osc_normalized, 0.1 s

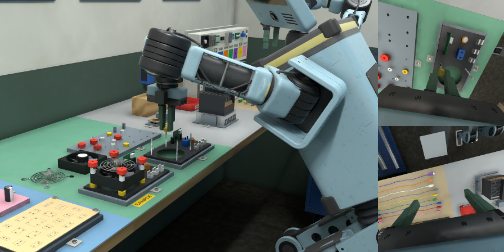R 376 -480 273, 0 0 -100, 0 100 0, 110. L 464 194 80, 0 0 -100, -100 1 0, 16. Base. Camera -185 1335 470, 43 -86 -28, -89 -46 4

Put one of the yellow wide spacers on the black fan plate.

[0.000, 0.000, 0.000, 0.000, 0.000, 0.000, -1.00, 0.000, 0.000, -0.019, 0.000, 0.000, 0.000, 0.99, 0.000, 0.000, 0.000]
